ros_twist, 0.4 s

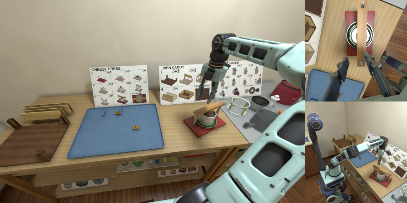R 493 -226 227, 0 0 -100, -83 -55 0, 46. Base. Head -7 40. Camera 4 125 631, 77 -9 -64, -12 -99 0

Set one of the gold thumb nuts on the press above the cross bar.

twist: {linear: {x: 0.006, y: 0.236, z: -0.024}, angular: {x: 0.02, y: -0.02, z: 0.71}}
gripper: {position: 0.046}
cmd_vel: {linear: {x: 0.000, y: 0.000}, angular: {z: 0.000}}
head: {pan: 0.00, tilt: 0.00}
